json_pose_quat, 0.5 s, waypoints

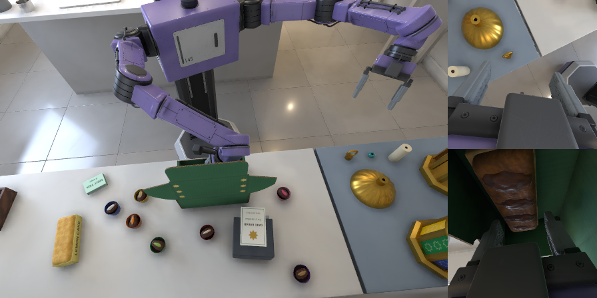R 567 -171 66, -16 -45 -88, 94 -33 0, 67. L 630 385 251, 29 -41 -87, -82 -57 0, 94. Base. Camera 907 -229 777, -50 19 -85, 41 91 -4
{"right": {"position": [0.567, -0.171, 0.066], "rotation": [0.141, 0.790, 0.562, -0.201], "gripper": 0.067}, "left": {"position": [0.630, 0.385, 0.251], "rotation": [0.119, 0.857, -0.446, 0.229], "gripper": 0.094}, "base": [0.000, 0.000, 0.000]}

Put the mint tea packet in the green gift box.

{"right": {"position": [0.534, -0.219, 0.167], "rotation": [0.101, 0.759, 0.625, -0.153], "gripper": 0.092}}
